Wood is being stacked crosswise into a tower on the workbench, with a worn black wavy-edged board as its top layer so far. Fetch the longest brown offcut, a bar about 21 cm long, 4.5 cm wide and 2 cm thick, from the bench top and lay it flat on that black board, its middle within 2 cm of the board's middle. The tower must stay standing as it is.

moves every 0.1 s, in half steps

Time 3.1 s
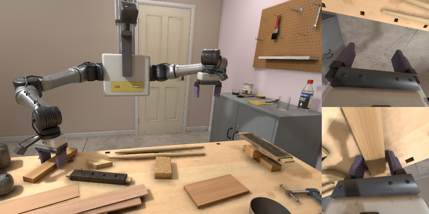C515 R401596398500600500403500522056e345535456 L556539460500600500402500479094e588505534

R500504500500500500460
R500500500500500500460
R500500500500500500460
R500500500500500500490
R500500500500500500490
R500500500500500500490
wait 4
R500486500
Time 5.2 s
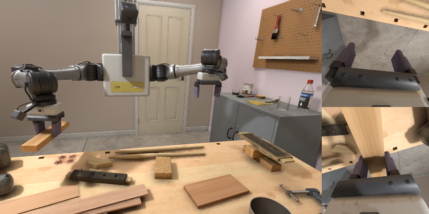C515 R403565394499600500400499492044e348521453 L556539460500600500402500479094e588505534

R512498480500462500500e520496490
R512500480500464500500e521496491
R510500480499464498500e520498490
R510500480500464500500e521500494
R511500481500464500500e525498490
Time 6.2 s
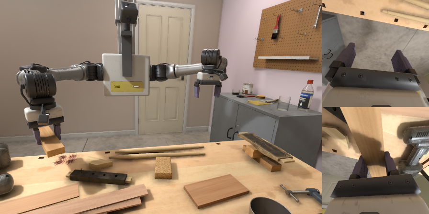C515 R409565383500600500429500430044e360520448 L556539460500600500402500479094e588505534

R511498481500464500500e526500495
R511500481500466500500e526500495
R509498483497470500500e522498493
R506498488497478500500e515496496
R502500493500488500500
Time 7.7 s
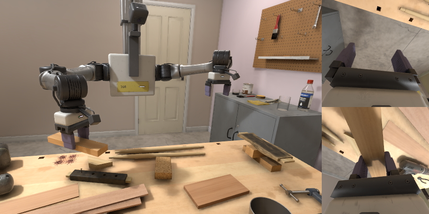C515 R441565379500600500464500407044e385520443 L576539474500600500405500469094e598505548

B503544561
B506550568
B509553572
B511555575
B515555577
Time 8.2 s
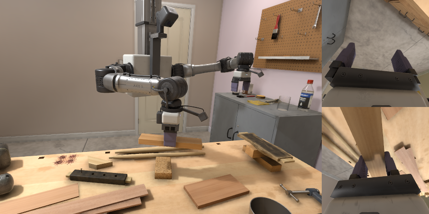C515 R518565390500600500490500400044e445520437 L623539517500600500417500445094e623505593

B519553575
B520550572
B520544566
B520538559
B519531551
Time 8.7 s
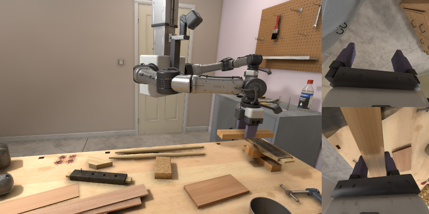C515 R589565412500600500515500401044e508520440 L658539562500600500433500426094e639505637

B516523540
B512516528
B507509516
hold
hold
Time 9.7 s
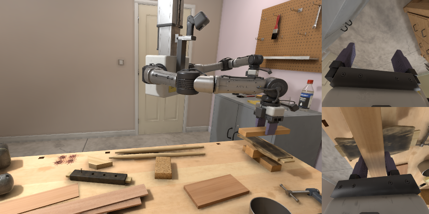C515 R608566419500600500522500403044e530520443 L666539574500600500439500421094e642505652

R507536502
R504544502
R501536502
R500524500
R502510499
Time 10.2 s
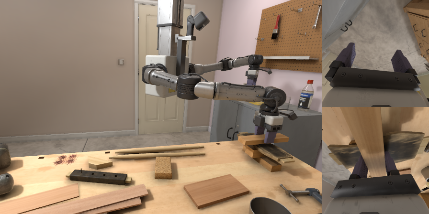C515 R609575420500600500522500403044e531525444 L666539574500600500439500421094e642505652

hold
hold
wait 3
R497498500
hold
hold
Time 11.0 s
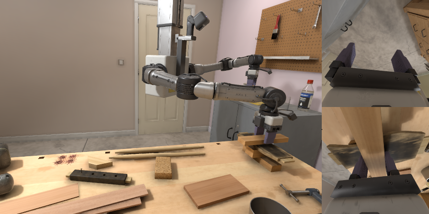C515 R609575420500600500523500403044e531525444 L666539574500600500439500421094e642505652

hold
R502500499
R500504500
R499508498
R499512498
R500512500
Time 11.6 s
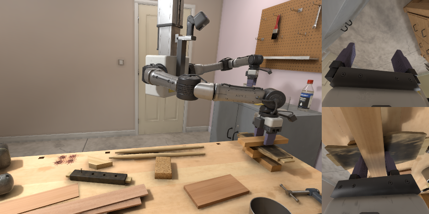C515 R609577419500600500522500403044e531526444 L666539574500600500439500421094e642505652

R500510500
R500510500
R500500500
hold
hold
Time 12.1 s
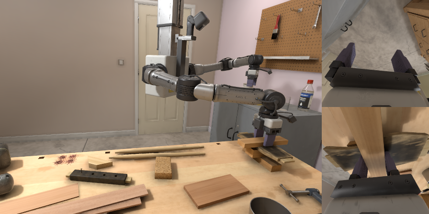C515 R609577420500600500523500403044e531527444 L666539574500600500439500421094e642505652

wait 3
R499500498500500500524
R499498498500500500540
R499488498500500500540
R500472500500500500540
R500448503500500500540
R496428508500500500537
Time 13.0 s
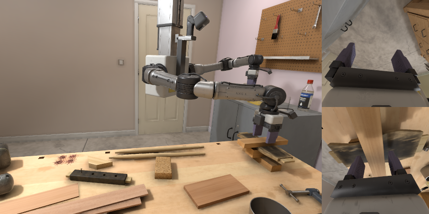C515 R608571420500600500523500403066e530524443 L666539574500600500439500421094e642505652

R486416521
R477418536
R466438551e458466479
R463462559
R470482549
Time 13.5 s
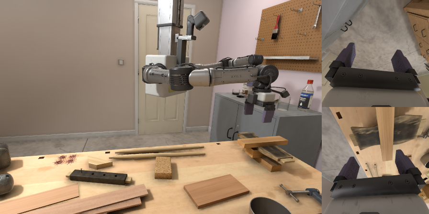C515 R602553430500600499523499403094e521515439 L666539574500600500439500421094e642505652

R482494532
R492500516
hold
hold
hold
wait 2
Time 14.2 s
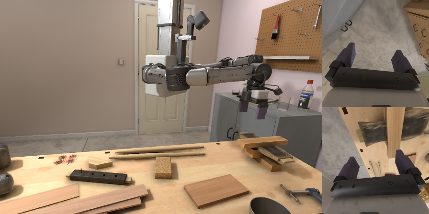C515 R599552435500600500523500403094e518515438 L666539574500600500439500421094e642505652

R503502500
hold
hold
hold
hold
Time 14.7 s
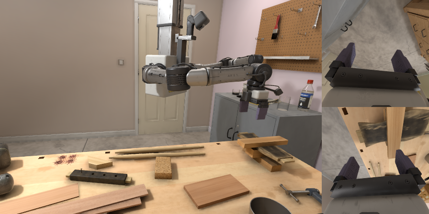C515 R600553435500600500523500403094e518515438 L666539574500600500439500421094e642505652

hold
hold
hold
hold
hold
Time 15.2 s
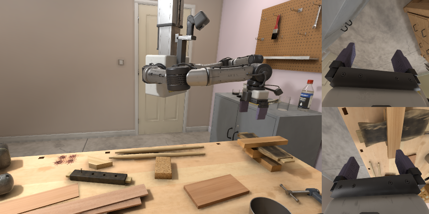C515 R600553435500600500523500403094e518515438 L666539574500600500439500421094e642505652

done
